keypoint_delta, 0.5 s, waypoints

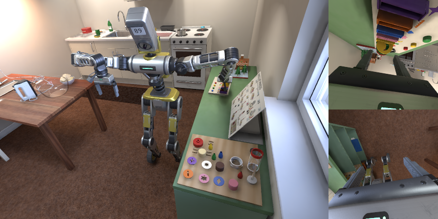R -391 525 930, 0 100 0, -94 0 33, 110. L 445 746 1357, 33 59 74, -92 0 40, 60. Base. Camera 831, -6 59 81, 100 10 0

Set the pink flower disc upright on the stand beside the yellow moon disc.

R500500500 L439463363494563439494547442 B500500500
